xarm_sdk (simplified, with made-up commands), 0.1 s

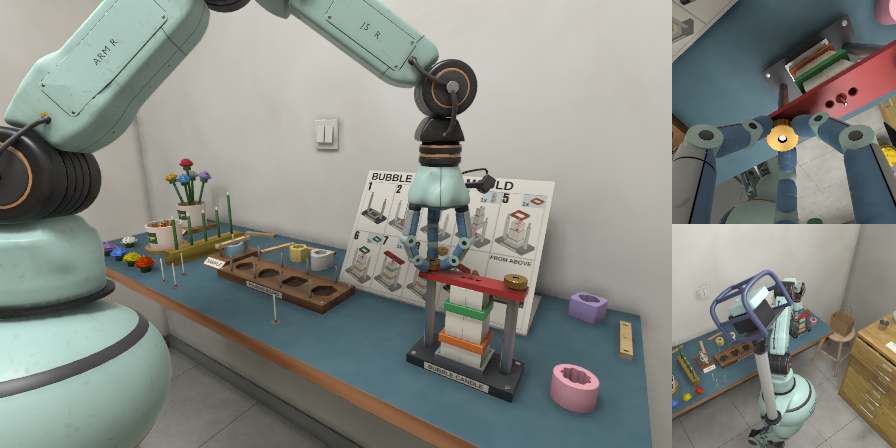R 90 -547 967, 0 0 -100, -100 5 0, 21, tips 0 -19 146, 16 7 145, -15 12 146. Base. Camera -466 -466 1174, 96 13 -26, 13 -99 -2
arm.set_servo_cartesian([90.3, -546.6, 967.5, 180.0, 0.3, -92.8])
arm.set_gripper_position(126)
arm.move_thumb(0.0, -19.3, 145.7)
arm.move_index(15.7, 7.3, 145.0)
arm.move_middle(-14.7, 12.1, 146.1)
base.move(0.0, 0.0, 0.0)

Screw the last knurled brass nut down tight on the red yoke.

arm.set_servo_cartesian([90.3, -545.6, 979.5, 180.0, 0.2, -93.4])
arm.set_gripper_position(5)
arm.move_thumb(1.0, -3.3, 137.7)
arm.move_index(-4.3, 2.3, 135.0)
arm.move_middle(4.4, -6.9, 132.1)
base.move(0.0, 0.1, 0.0)
